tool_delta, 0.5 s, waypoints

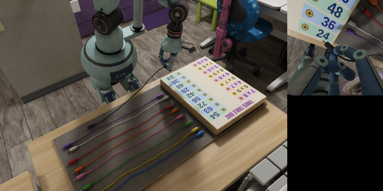R 66 650 796, -17 98 -12, -82 -21 -54, 14, tips 0 29 102, 8 0 144, -8 0 144. Base. Camera 780, -5 72 69, 100 7 0

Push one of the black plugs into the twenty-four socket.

R498436489438499499486t500500501i487499493m512499493 B500500500
